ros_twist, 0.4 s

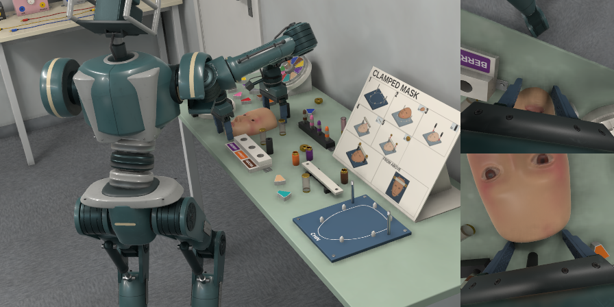R 403 -379 12, 0 0 -100, 77 64 0, 96. L 274 -221 13, 7 -8 -99, 78 63 0, 60. Base. Camera -1713 -684 1024, 86 20 -47, 17 -98 -11

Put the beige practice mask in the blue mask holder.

right_twist: {linear: {x: -0.011, y: 0.014, z: 0.007}, angular: {x: 0.00, y: 0.00, z: 0.00}}
right_gripper: {position: 0.096}
left_twist: {linear: {x: 0.006, y: -0.006, z: 0.003}, angular: {x: 0.00, y: 0.00, z: 0.00}}
left_gripper: {position: 0.060}
cmd_vel: {linear: {x: 0.000, y: 0.000}, angular: {z: 0.000}}
